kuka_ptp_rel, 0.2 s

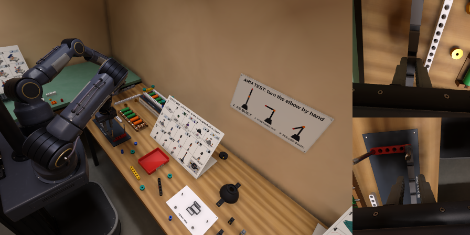R joints -26 72 18 96 -57 41 -5, 363 104 97, 0 0 -100, -100 -3 0, 24. L joints 25 67 -5 53 -17 52 -9, 583 443 73, 0 0 -100, 13 -99 0, 14. Torso joints 576. Base. Camera 84 -747 930, 53 54 -65, 76 -64 10

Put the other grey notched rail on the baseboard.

R: PTP_REL {A1 3.43, A2 -6.54, A3 1.36, A4 5.83, A5 0.38, A6 0.92, A7 -1.62}
R: GRIP(30.0)
L: PTP_REL {A1 -4.13, A2 -5.05, A3 -2.28, A4 9.30, A5 1.17, A6 -3.30, A7 10.33}
L: GRIP(0.0)
